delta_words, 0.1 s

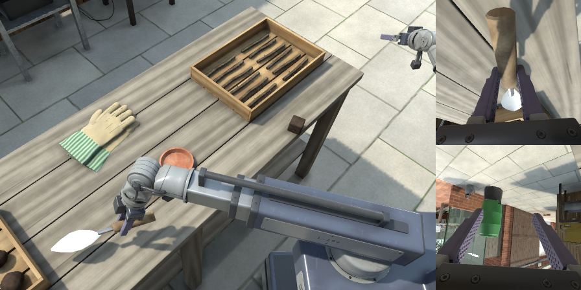R 682 810 1060, -1 57 82, -100 0 -1, 80. L -215 895 356, -35 93 -12, 34 0 -94, 25. Camera 1761, 3 82 57, 100 -4 0

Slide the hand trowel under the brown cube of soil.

R right 0 tipaway 0 L right 24 up 1 away 22 ccw 2 close 25
